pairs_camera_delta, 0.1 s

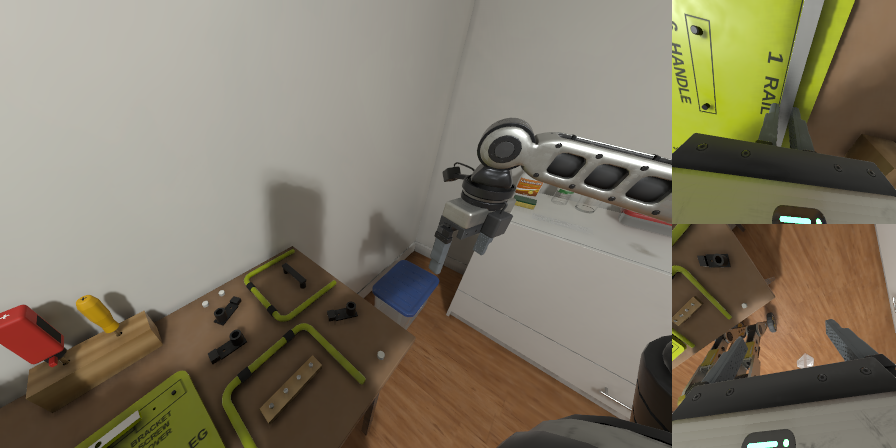R 235 62 428, 0 83 56, 90 -24 36, 110. L -468 412 320, -1 84 55, -74 -37 56, 15. Base. Head -26 34. Camera 560, 0 -83 -55

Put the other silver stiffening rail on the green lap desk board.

R: position x=+0 y=+0 z=+0 | L: position x=+0 y=-1 z=+2 rotation rx=+0.0 ry=-0.4 rz=-0.3 grip=-15 | base forward=+0 left=+0 turn_left=+0.0
